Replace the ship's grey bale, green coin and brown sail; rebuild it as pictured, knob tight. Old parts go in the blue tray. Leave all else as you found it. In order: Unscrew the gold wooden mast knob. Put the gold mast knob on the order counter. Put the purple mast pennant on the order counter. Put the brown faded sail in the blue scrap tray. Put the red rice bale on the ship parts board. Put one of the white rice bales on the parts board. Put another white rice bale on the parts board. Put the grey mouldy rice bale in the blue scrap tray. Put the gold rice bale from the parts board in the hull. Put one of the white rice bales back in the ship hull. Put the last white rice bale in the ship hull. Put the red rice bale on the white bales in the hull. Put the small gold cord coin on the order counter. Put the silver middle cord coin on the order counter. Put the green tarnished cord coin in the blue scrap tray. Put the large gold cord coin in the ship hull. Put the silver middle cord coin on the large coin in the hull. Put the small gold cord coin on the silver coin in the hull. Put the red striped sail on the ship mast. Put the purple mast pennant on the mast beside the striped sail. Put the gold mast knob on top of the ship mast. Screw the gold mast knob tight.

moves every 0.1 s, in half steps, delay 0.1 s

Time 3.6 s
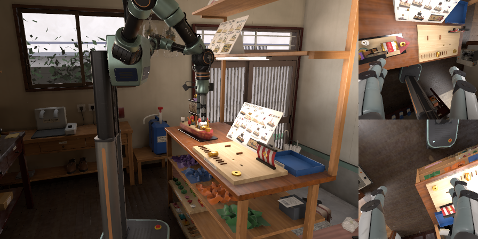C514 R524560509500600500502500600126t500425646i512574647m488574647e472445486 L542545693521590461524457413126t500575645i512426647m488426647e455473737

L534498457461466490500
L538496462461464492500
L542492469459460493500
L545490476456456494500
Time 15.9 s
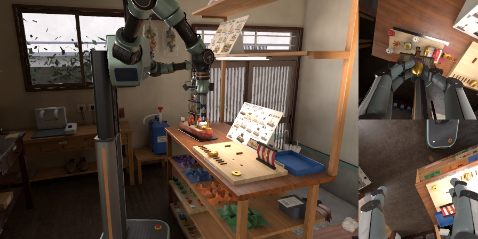C514 R524560509500600500502500600126t500425646i512574647m488574647e472445486 L533572732500600500575500434016t500517645i512485646m488483647e454521735

L497498499500434500500
L497498499500470500500
hold
hold
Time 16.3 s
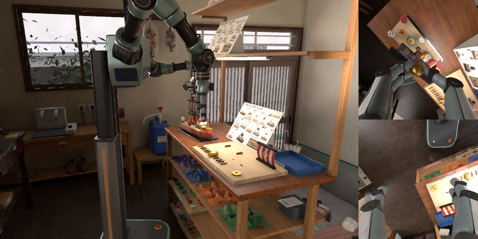C514 R524560509500600500502500600126t500425646i512574647m488574647e472445486 L533572732500600500595500468016t500517645i512485646m488483647e454522734

Lt500488495i500508497
Lt500494498i500504499m500505499
Lt500501500i500499500m500499500
Lt500502500i500498500m500498500
Lt500503500i500497500m500497500
Lt500503500i500496500m500497500
Lt500508500i500491500m500492500
Lm500494500
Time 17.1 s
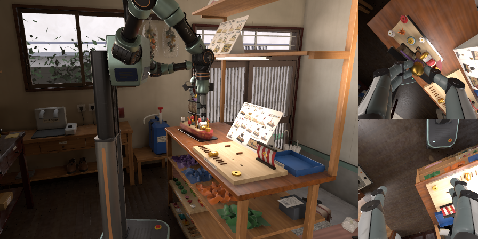C514 R524560509500600500502500600126t500425646i512574647m488574647e472445486 L533572732500600500595500468024t500521646i512481647m488480647e454522734

Lt500505500
Li500498500
hold
L496498499500520500500
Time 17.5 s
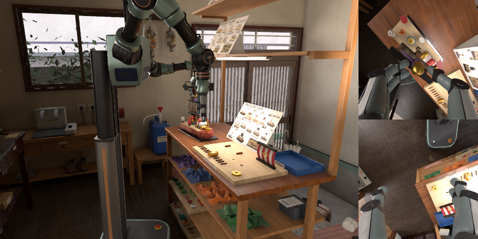C514 R524560509500600500502500600126t500425646i512574647m488574647e472445486 L533571732500600500595500468036t500527646i512474647m488474647e454522734

L495498497500552500500
L495496497500582500500
L495496497500602500500
L495498497500612500500
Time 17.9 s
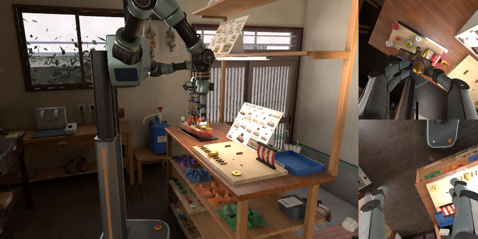C514 R524560509500600500502500600126t500425646i512574647m488574647e472445486 L533571732499600500565500424036t500527646i512474647m488474647e454521735

L493498498500616500500
L494498500500616500500
L494498500499618498500
L496498499499614498500
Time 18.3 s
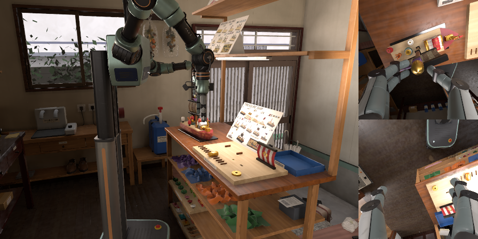C514 R524560509500600500502500600126t500425646i512574647m488574647e472445486 L532571732500600500486500401036t500527646i512474647m488474647e453519735

L496498499500616500500
L494498502500618500500
L494498502500618500500
L496498501500616500500
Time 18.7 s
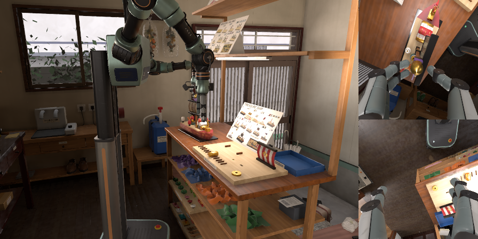C514 R524560509500600500502500600126t500425646i512574647m488574647e472445486 L532572732500600500417500444036t500527646i512474647m488474647e452518736

L496496501500618500500
L496496501500616500500
L496498501500618500500
L498498501499618498500
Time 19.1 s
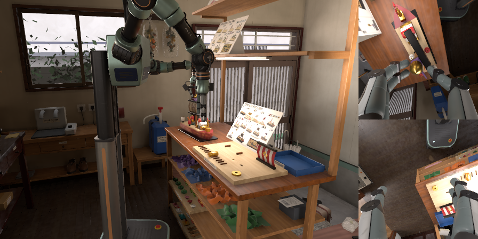C514 R524560509500600500502500600126t500425646i512574647m488574647e472445486 L532571732500600500403500526036t500527646i512474647m488474647e452518736

L499498503499616498500
L498498501500618500500
L498498501500616500500
L500498500500616500500
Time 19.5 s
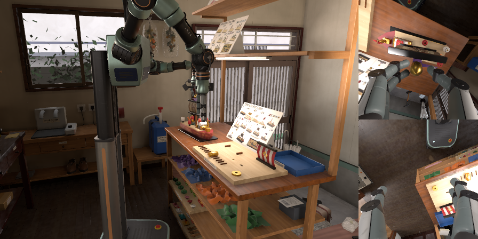C514 R524560509500600500502500600126t500425646i512574647m488574647e472445486 L532571733500600499455501589036t500527646i512474647m488474647e453519736

L500498500502618499500
L499498498502616499500
L497496497500616500500
L497496497500608500500
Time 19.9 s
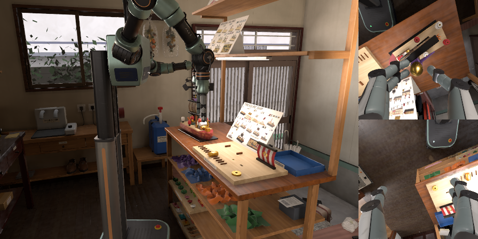C514 R524560509500600500502500600126t500425646i512574647m488574647e472445486 L533571733500600500537500593036t500527646i512474647m488474647e453520735

L497498499500594500500
L497498499500566500500
L497498499500530500500
hold
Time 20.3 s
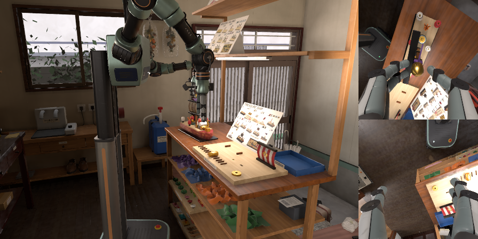C514 R524560509500600500502500600126t500425646i512574647m488574647e472445486 L533571733499600500576501565036t500527646i512474647m488474647e454521735

hold
Lt500499500i500501500m500502500
Lt500495500i500505500m500506500
hold
Lt500495500i500505500m500506500
Lt500495500i500505500m500506500
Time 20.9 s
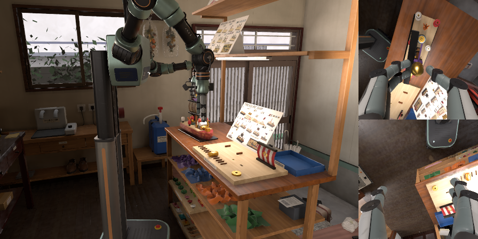C514 R524560509500600500502500600126t500425646i512574647m488574647e472445486 L533571733499600500576501565027t500523646i512478647m488479647e454521735

Lt500495500i500505500m500506500
Lt500495500i500505500m500506500
Lt500500499i500505500m500501499
Lt500501500i500505500
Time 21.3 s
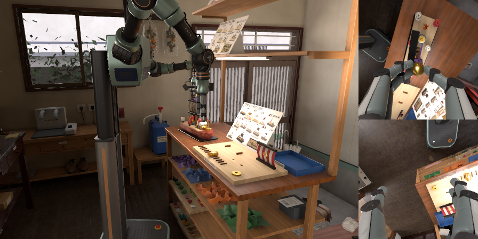C514 R524560509500600500502500600126t500425646i512574647m488574647e472445486 L533571733499600500576501565019t500519646i512483647m488483648e454521735

Li500502500
Lt500492498i500502499m500506498
L497498499500480500500t500487496i500505498m500509498
L496498499500448500500m500509498
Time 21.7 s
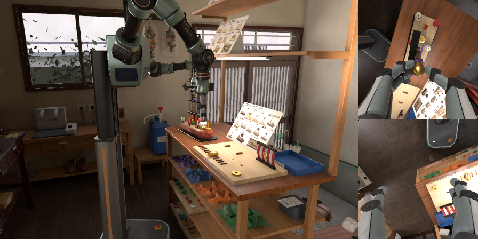C514 R524560509500600500502500600126t500425646i512574647m488574647e472445486 L533571733499600500575501566018t500519646i512485647m488483647e454521734

L496498499499416498500i500506498
L494498500500396500500m500510497
L494498500500388500500i500507497
L496498499500382500500t500489496i500508497m500511497
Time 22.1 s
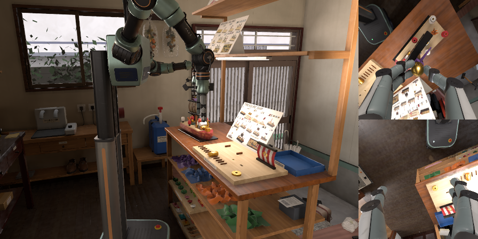C514 R524560509500600500502500600126t500425646i512574647m488574647e472445486 L532571733500600499523501597017t500518646i512485647m488483647e453520735

L496498499500382500500t500487495i500509496m500512496
L494498500500384500500
L494498500500384500500
L493498498500384500500i500508497
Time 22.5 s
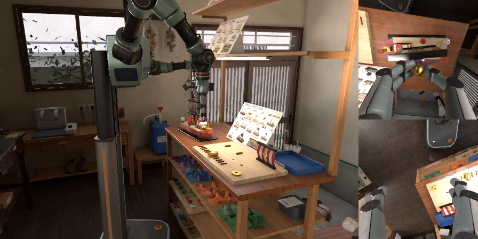C514 R524560509500600500502500600126t500425646i512574647m488574647e472445486 L532571733500600500442500582016t500518646i512486646m488484647e452518736

L495498497500382500500
L495498497500384500500
L497498497500382500500
L497498497500380500500
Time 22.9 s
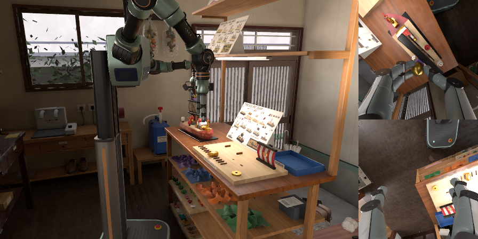C514 R524560509500600500502500600126t500425646i512574647m488574647e472445486 L532571732500600500401500511016t500518646i512486646m488484647e452517736

L497498497500382500500
L497498497500382500500
L497498497500384500500
L497498497500382500500
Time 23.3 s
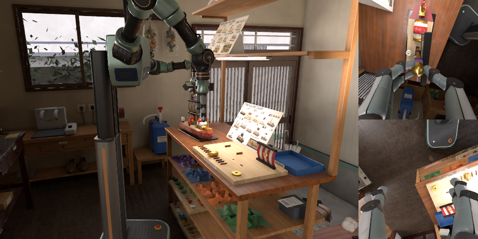C514 R524560509500600500502500600126t500425646i512574647m488574647e472445486 L532571732500600500426500433016t500518646i512486646m488484647e452519736

L499498498500382500500
L499498498500382500500
L499498498499382498500
L498498501500382500500
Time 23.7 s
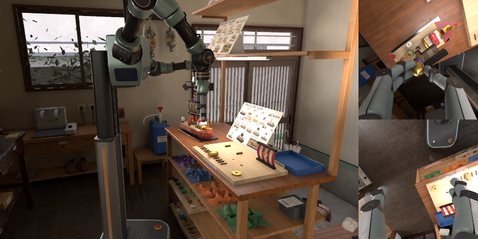C514 R524560509500600500502500600126t500425646i512574647m488574647e472445486 L532571732500600500502500400016t500518646i512486646m488484647e453520735

L498498501500384500500
L500498500500384500500
L498498501500394500500
L498498501500406500500
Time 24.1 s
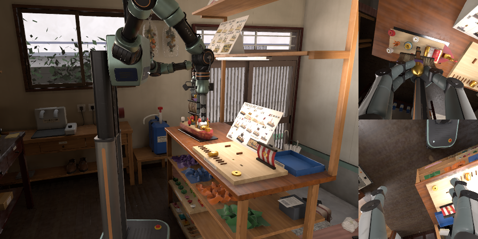C514 R524560509500600500502500600126t500425646i512574647m488574647e472445486 L533571732499600500576500435016t500518646i512486646m488484647e454521735

L498498501502436499500
L497498499500470500500
hold
hold
